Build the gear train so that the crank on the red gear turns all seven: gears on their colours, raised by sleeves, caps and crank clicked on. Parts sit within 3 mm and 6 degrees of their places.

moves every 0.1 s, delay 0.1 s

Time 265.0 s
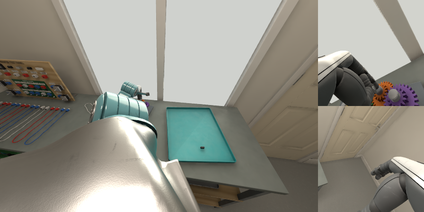C541 R605518235500600500595500532096t515488623i521606624m504606625e591510167 L471615401507597523510522403000t521455580i517452625m506457574e440601306 E571542

L511503488
L505507495e499501496
L501509499
L500509500
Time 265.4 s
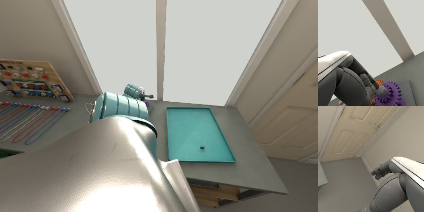C541 R605518235500600500595500532096t515488623i521606624m504606625e591510167 L476616396507597523510522403000t521455580i517453624m506457574e441602303 E571542

L500509500
L500510499
L499513499
L499517499
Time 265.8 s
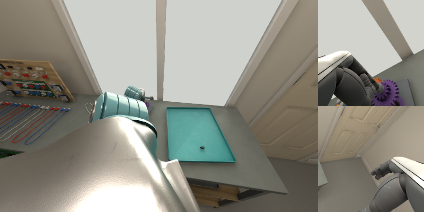C541 R605518235500600500595500532096t515488623i521606624m504606625e591510167 L476617396507597524510523403000t521455580i517453624m506457574e441603302 E571542

Li500498501
hold
hold
L500507500
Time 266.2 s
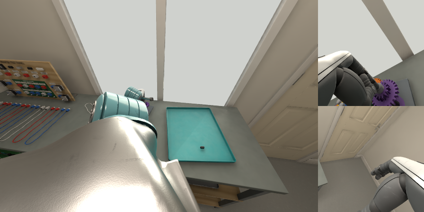C541 R605518235500600500595500532096t515488623i521606624m504606625e591510168 L476618397507596525510525404000t521455580i517452625m506457574e441603301 E571542

L500498501
L498490502
L494483501498498501500
L481475500496495501500i500501500
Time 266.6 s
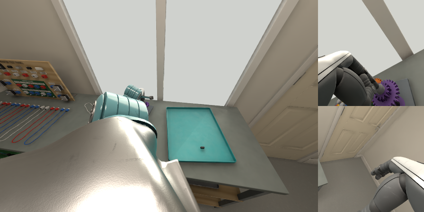C542 R605518235500600500595500532096t515488623i521606624m504606625e591510167 L475616396507597523510522403000t521455580i517451625m506457574e441602302 E571542

L467469500493492502500
L454466501490490502500
L448466501488488502500
L452471501489488502500
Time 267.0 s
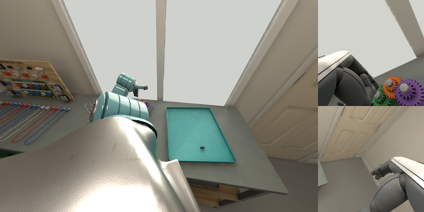C541 R605518235500600500595500532096t515488623i521606624m504606625e591510167 L463604396503599514520513403000t521455580i518453624m506457574e436596309 E571542

L460479500491491502500
L472491500494494501500
L484501500497497501500
L494504500e496497498
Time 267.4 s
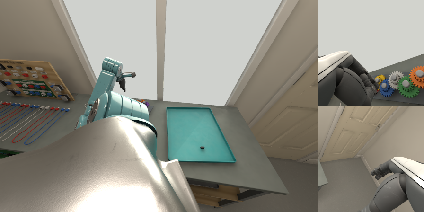C541 R605518235500600500595500532096t515488623i521606624m504606625e591510167 L446595395500600501533501405000t521455580i518453624m506457574e432589316 E571542

hold
L500500500500500500500
hold
hold
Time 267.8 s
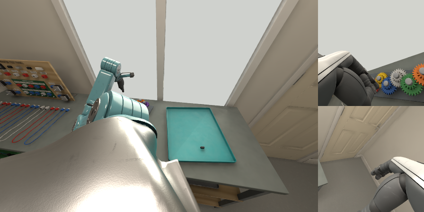C541 R605518235500600500595500532096t515488623i521606624m504606625e591510167 L444596395500600500533500406000t521455580i518453624m506457574e431588315 E571542

Lt500500506i499493502m500500504
Lt498509530i499473505m499496522
Lt495533543i503453503m499473543
Lt495551535i504451498m500448544
Lt496546516i505467496m501448528
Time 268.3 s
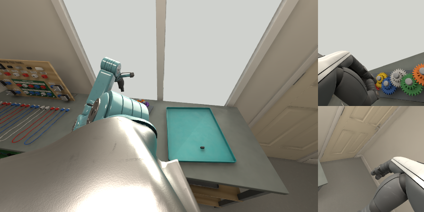C541 R605518235500600500595500532096t515488623i521606624m504606625e591510167 L444596395500600500533500406008t519463608i517429629m505453598e431588315 E571542

Lt498529501i505484496m501465508
Li503492497m501481500
Lt500505499i502496499m501490500
hold
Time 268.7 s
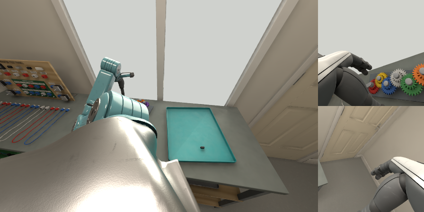C541 R605518235500600500595500532096t515488623i521606624m504606625e591510167 L444596395500600500533500406096t515510623i523396624m506397625e431588315 E571542

Lm500498500
hold
hold
hold
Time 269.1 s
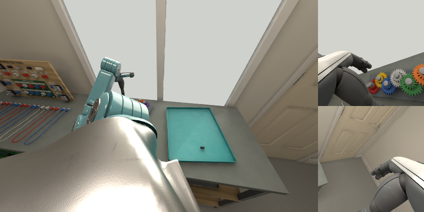C541 R605518235500600500595500532096t515488623i521606624m504606625e591510167 L444596395500600500533500406096t515512623i524394624m506394625e431588315 E571542

hold
hold
hold
hold
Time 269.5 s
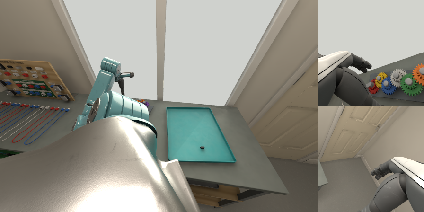C541 R605518235500600500595500532096t515488623i521606624m504606625e591510167 L444596395500600500533500406096t515512623i524394624m506394625e431588315 E571542

hold
hold
hold
hold
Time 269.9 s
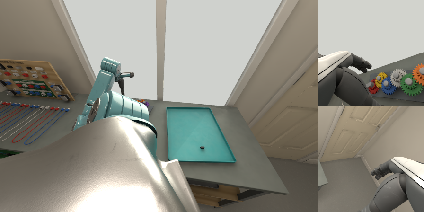C541 R605518235500600500595500532096t515488623i521606624m504606625e591510167 L444596395500600500533500406096t515512623i524394624m506394625e431588315 E571542

done
